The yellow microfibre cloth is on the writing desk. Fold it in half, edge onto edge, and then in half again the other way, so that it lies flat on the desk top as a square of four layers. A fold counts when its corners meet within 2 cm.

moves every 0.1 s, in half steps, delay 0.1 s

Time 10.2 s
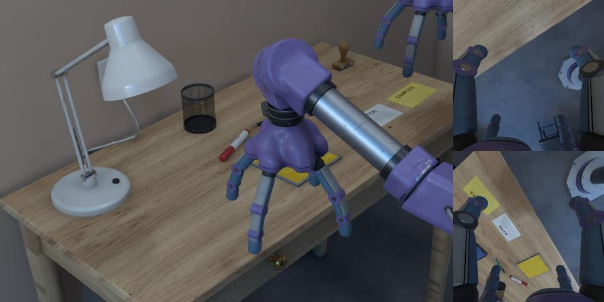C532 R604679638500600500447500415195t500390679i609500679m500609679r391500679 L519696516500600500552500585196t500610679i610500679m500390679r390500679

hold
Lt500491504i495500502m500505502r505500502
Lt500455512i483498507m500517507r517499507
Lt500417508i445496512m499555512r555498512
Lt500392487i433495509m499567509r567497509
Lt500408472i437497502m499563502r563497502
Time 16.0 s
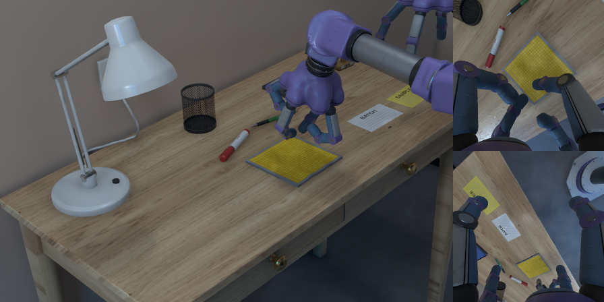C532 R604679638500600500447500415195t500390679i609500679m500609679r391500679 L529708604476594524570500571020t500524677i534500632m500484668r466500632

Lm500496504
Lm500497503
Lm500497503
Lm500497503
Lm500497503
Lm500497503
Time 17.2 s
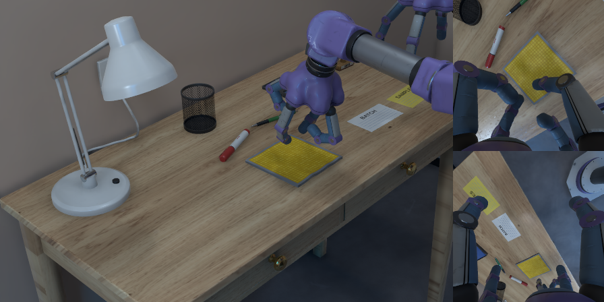C532 R604679638500600500447500415195t500390679i609500679m500609679r391500679 L530709603476594524570500571031t500524677i534500632m500473679r466500632

L507566478494498500500
L504562483496498501500
L503552492497500500500
L500538500
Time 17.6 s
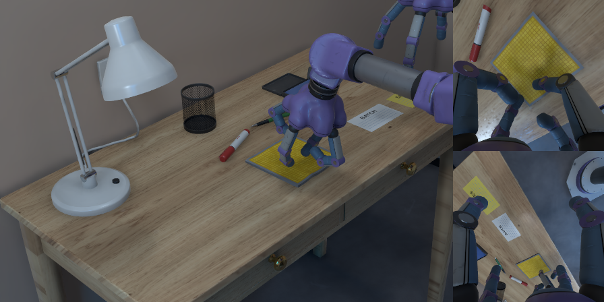C532 R604679638500600500447500415195t500390679i609500679m500609679r391500679 L531722599476595520570503572031t500524677i534500632m500473679r466500632

L500530500
L500520500
hold
hold
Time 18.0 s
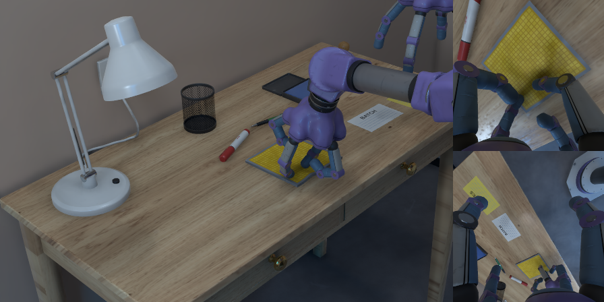C532 R604679638500600500447500415195t500390679i609500679m500609679r391500679 L531727599476595519570503571030t500523676i534500632m500474678r466500632

L500508494500500500500
L496506480
L491506460
L486506448
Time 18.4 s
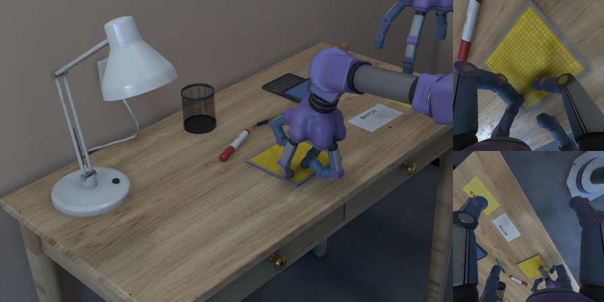C532 R604679638500600500447500415195t500390679i609500679m500609679r391500679 L530728598475595520570503571029t500523676i534500632m501475678r466500632

L486506445
L486506448
L486506448
L485506447
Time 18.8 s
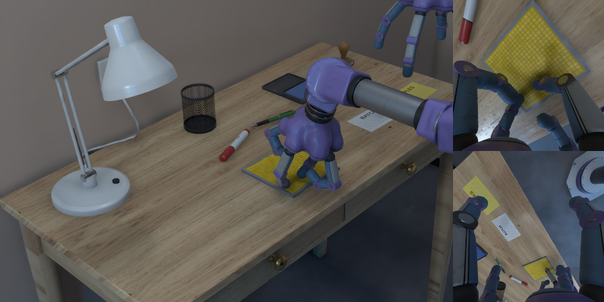C532 R604679638500600500447500415195t500390679i609500679m500609679r391500679 L527728588475595520570503571029t500523676i534500632m501475678r466500632

L488506447
L489506451
L490504458
L493500468
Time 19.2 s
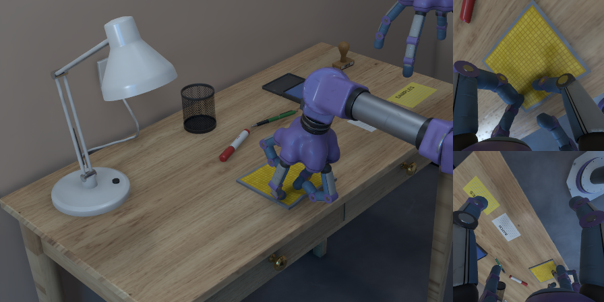C532 R604679638500600500447500415195t500390679i609500679m500609679r391500679 L524727577475595520570503571029t500523676i534500632m501475678r466500632

L493492477
L492476488
L487458498499500499500
L464448505496500493500
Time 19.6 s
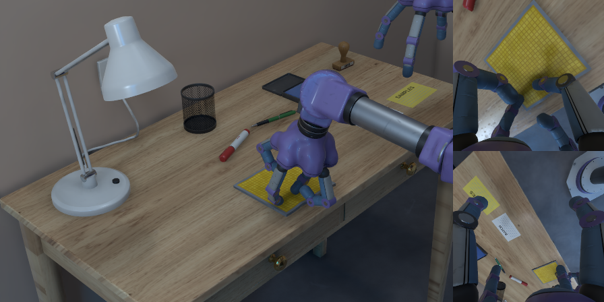C532 R604679638500600500447500415195t500390679i609500679m500609679r391500679 L523725572475595520570503571031t500524676i534500632m500474679r466500632

L443448508495500486500
L439452509494500484500
L453462507497500487500
L473478503
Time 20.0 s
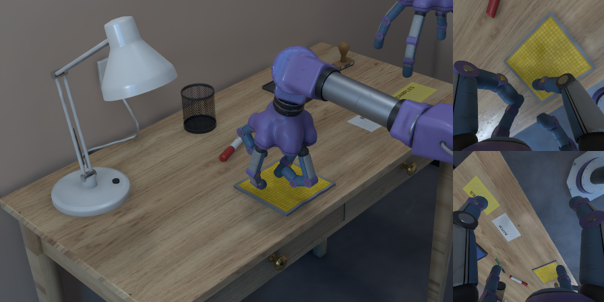C532 R604679638500600500447500415195t500390679i609500679m500609679r391500679 L513715574483597516570500571031t500524676i534500632m500473679r466500632

L489494499499500499500
hold
hold
L503520503501502501500
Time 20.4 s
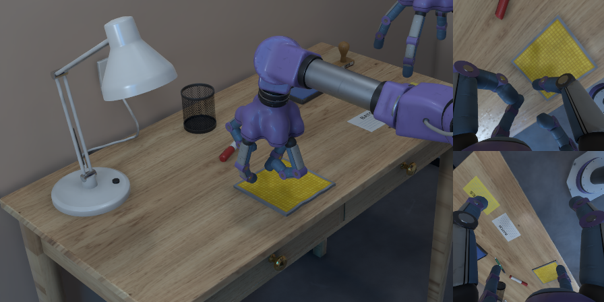C532 R604679638500600500447500415195t500390679i609500679m500609679r391500679 L510712574486598515570499571031t500524676i534500632m500473679r466500632

L504538504502502506500
L504552504501504507500
L504550504501504507500
L504542504502504506500
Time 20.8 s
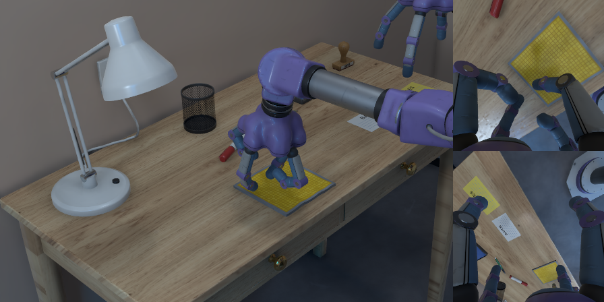C532 R604679638500600500447500415195t500390679i609500679m500609679r391500679 L510719575483597516571500570031t500524676i534500632m500473679r466500632

L503534503
L500528500
L500522500500500503500
L500512500
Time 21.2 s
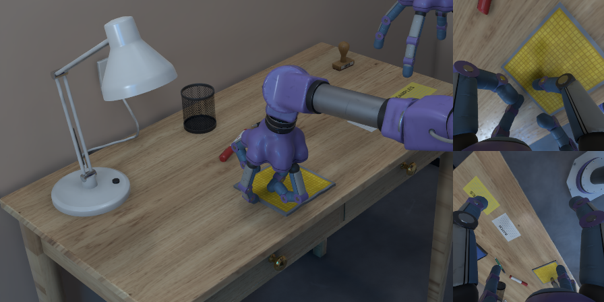C532 R604679638500600500447500415195t500390679i609500679m500609679r391500679 L511727575481597517573502569031t500524676i534500632m500473679r466500632

L501508501500500500500m500498501
Lm500497501
L501508499m501496502
Lt500494503m501497501
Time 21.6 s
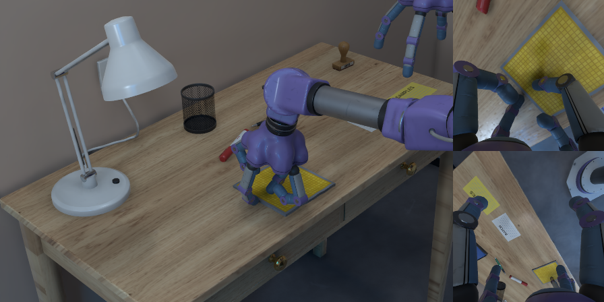C532 R604679638500600500447500415195t500390679i609500679m500609679r391500679 L510728576480596517573502569030t500523676i534500632m500474678r466500632

Lm501506500
Lt500495503
Lt500492500
L500510494t500489498
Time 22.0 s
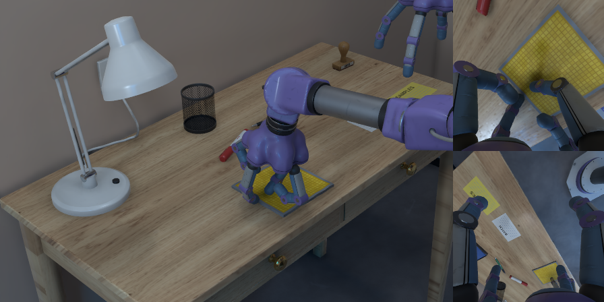C532 R604679638500600500447500415195t500390679i609500679m500609679r391500679 L511727576481596518573502569020t500516678i534500632m500477679r466500632

Lt500490497
Lm500501500
Lm500502500
Lm500503500
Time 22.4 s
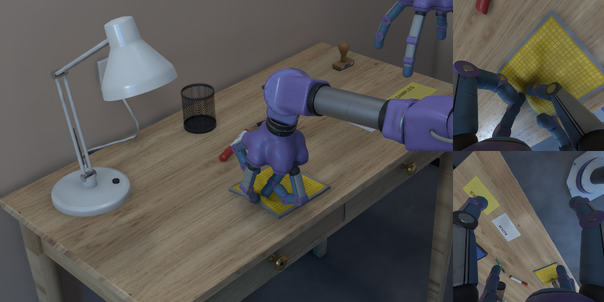C532 R604679638500600500447500415195t500390679i609500679m500609679r391500679 L510728576480596518573502569007t500506676i534500632m501480678r466500632

Lm500504500
hold
hold
L509488508
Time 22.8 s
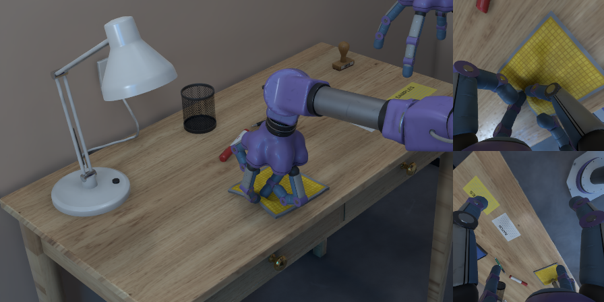C532 R604679638500600500447500415195t500390679i609500679m500609679r391500679 L510728575480596517572503569002t500504675i534500632m502482678r466500632

L517470517
L524460527501498499500m500502499
L531466532501496499500
L536476538501496499500
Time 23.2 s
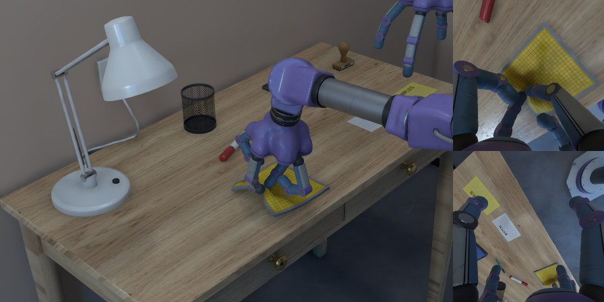C532 R604679638500600500447500415195t500390679i609500679m500609679r391500679 L513723579481597518572502569002t500504675i534500632m502483679r466500632

L540484539501496499500
L540496539500496497500
L540506539502496496500
L533514535
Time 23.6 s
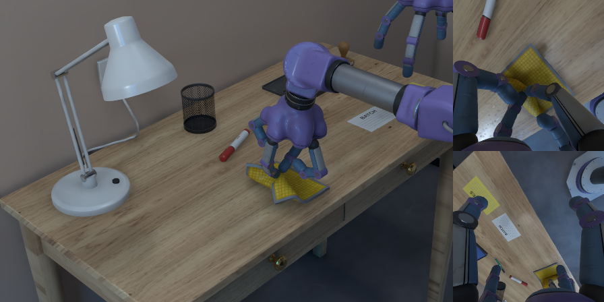C532 R604679638500600500447500415195t500390679i609500679m500609679r391500679 L522719587481597518570500571002t500504675i534500632m502483678r466500632

L527518527501498499500
L513512515
L505504506
hold
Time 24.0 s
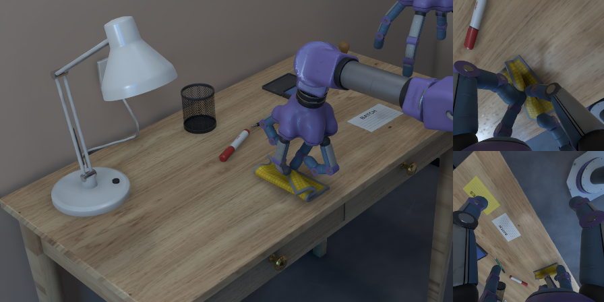C532 R604679638500600500447500415195t500390679i609500679m500609679r391500679 L527722593482597519569499573002t500504675i534500632m502483678r466500632

hold
hold
hold
Lt500511503m498494500
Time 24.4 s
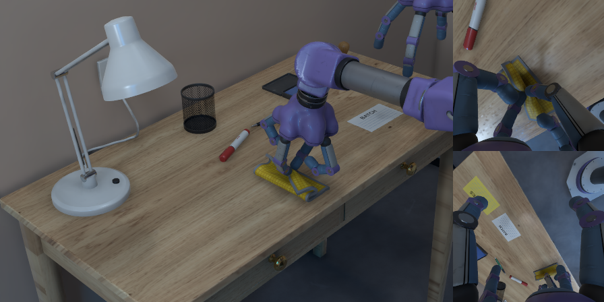C532 R604679638500600500447500415195t500390679i609500679m500609679r391500679 L527722593482597519569499573002t500504675i534500632m502483678r466500632

hold
Lt500511503m499494500
Lt500511502m500494500
Lt500511502m500494500
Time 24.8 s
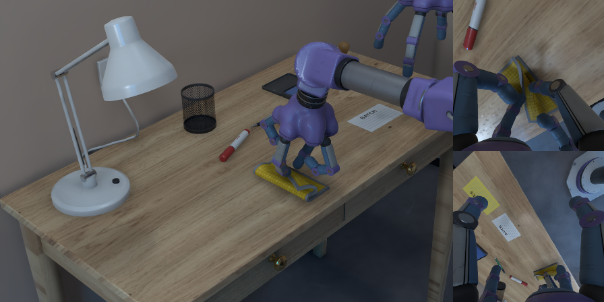C532 R604679638500600500447500415195t500390679i609500679m500609679r391500679 L527722593482597519569498573017t500515678i534500632m500478678r466500632

Lt500511501m500494500
Lt500509500m500494500
Lt500504499m500494499
Lt500499498m500494500
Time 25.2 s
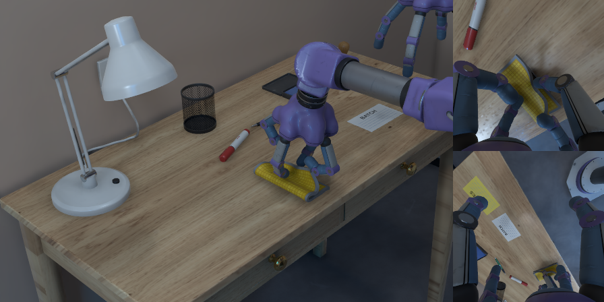C532 R604679638500600500447500415195t500390679i609500679m500609679r391500679 L527722593482597519569499573037t500528680i534500632m500471678r466500632

Lt500497497m500492500
Lm500491501
Lm500491501
L501498501m500492501
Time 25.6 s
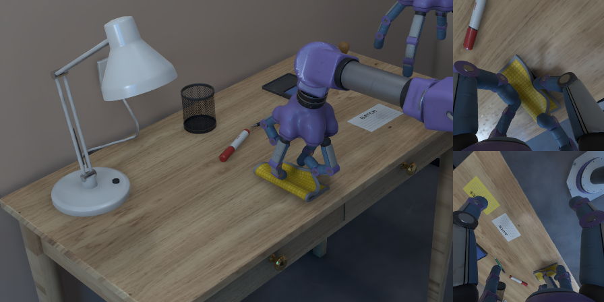C532 R604679638500600500447500415195t500390679i609500679m500609679r391500679 L527722593482597519569499573044t500527677i534500632m500463678r466500632

L509490508
L517480517
L517468517
L511460512
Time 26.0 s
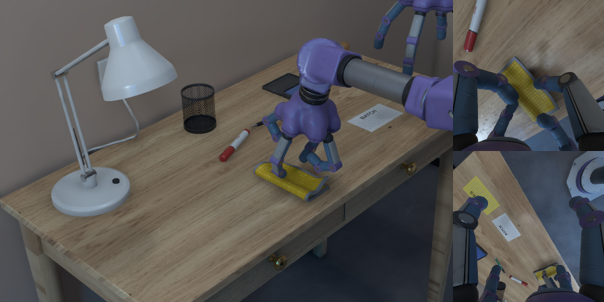C532 R604679638500600500447500415195t500390679i609500679m500609679r391500679 L529720594482597519569498573052t500527676i534500632m500456679r466500632

L508464506
L507474505
L503486503
hold
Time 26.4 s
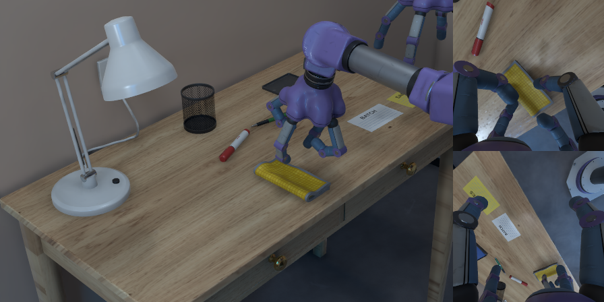C532 R604679638500600500447500415195t500390679i609500679m500609679r391500679 L531713596482597519569498573052t500527676i534500632m500455679r466500632

hold
L500500500
Lt500498500m500506501
hold
Lm500506501
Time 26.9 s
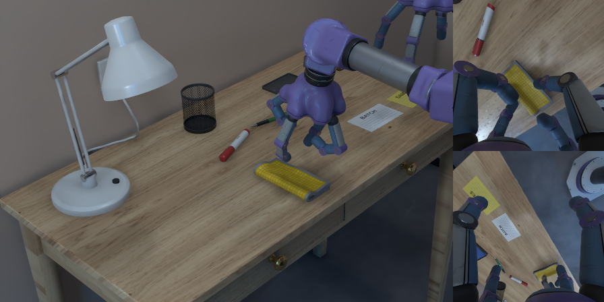C532 R604679638500600500447500415195t500390679i609500679m500609679r391500679 L531712596482597519569499573051t500526676i534500632m500456679r466500632

Lt500499501m500506501
Lm500507501
Lm500508500
Lm500509498
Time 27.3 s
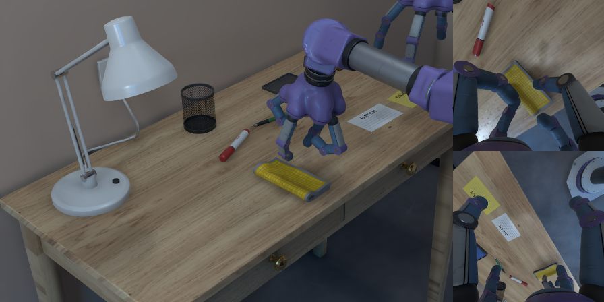C532 R604679638500600500447500415195t500390679i609500679m500609679r391500679 L531712596482597519569499573041t500524677i534500632m500464681r466500632

hold
hold
hold
L510504491492500499500
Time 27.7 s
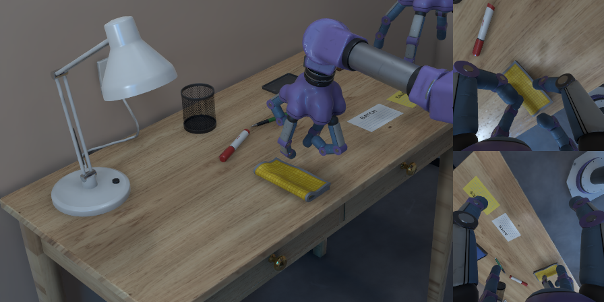C532 R604679638500600500447500415195t500390679i609500679m500609679r391500679 L531712596482597519569499573033t500524677i534500632m500472679r466500632

L522510480482500497500
L531514472475500496500
L532516469472500495500
L528522475476500497500
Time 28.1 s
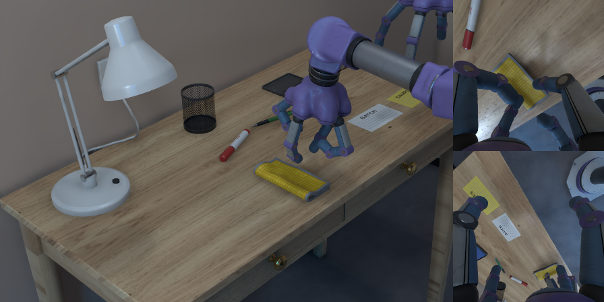C532 R604679638500600500447500415195t500390679i609500679m500609679r391500679 L535714592484598508569505572033t500524677i534500632m500472679r466500632

L519530483483498499500
L509534489492498499500
L503536497496500498500
L500536500
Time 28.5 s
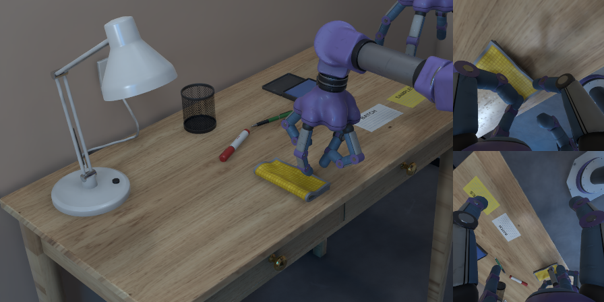C532 R604679638500600500447500415195t500390679i609500679m500609679r391500679 L540720588485599496568514572033t500524677i534500632m500472679r466500632

L500530500
L501520499
hold
L499500501
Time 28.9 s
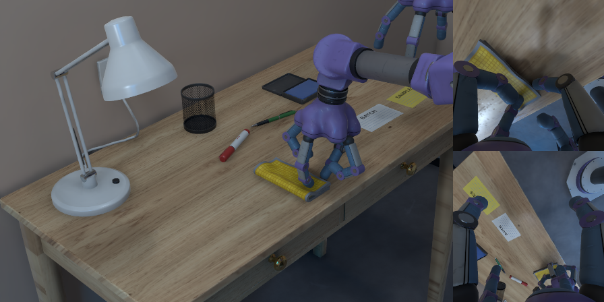C532 R604679638500600500447500415195t500390679i609500679m500609679r391500679 L540726588486599495569514571033t500524677i534500632m500472679r466500632

hold
hold
Lt500493502m500506500
Lt500495503
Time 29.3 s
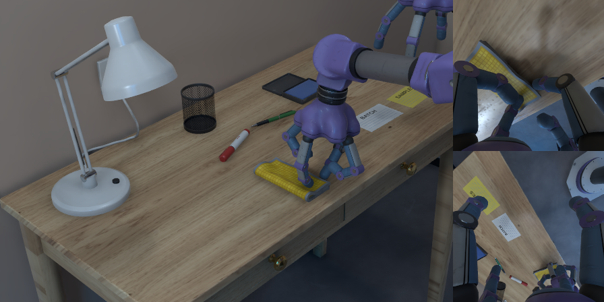C532 R604679638500600500447500415195t500390679i609500679m500609679r391500679 L540726588486599495569514571033t500524677i534500632m500472679r466500632

Lt500494503m500506500
Lt500489498m500506500
Lt500486495m500506500
Lt500485493m500506500
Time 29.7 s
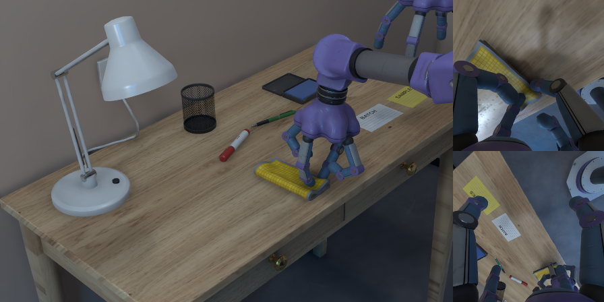C532 R604679638500600500447500415195t500390679i609500679m500609679r391500679 L540726588486599495569514571018t500516680i534500632m500478679r466500632

Lt500492496m500506499
Lm500507499
Lt500499499m500508498
Lm500509497
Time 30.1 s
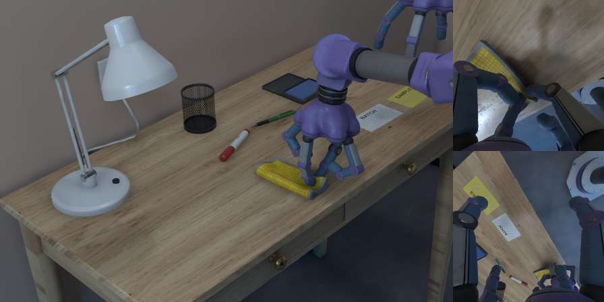C532 R604679638500600500447500415195t500390679i609500679m500609679r391500679 L540726588486599495569514571003t500504675i534500632m500482680r466500632

Lm500511496
Lt500498499m500511495
L500498500
L496486501503496503500
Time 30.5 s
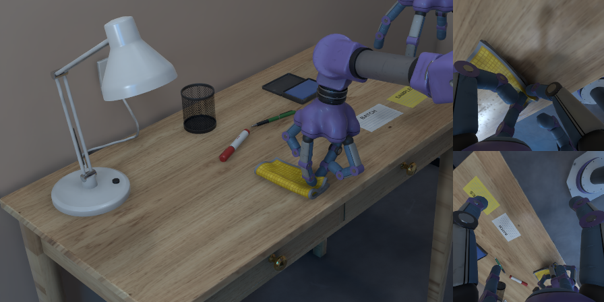C532 R604679638500600500447500415195t500390679i609500679m500609679r391500679 L540726588486599495569514571002t500506676i534500632m500485681r466500632

L493474504505492506500
L495486507508488506500
L499504511508488506500
L502512509504492504500
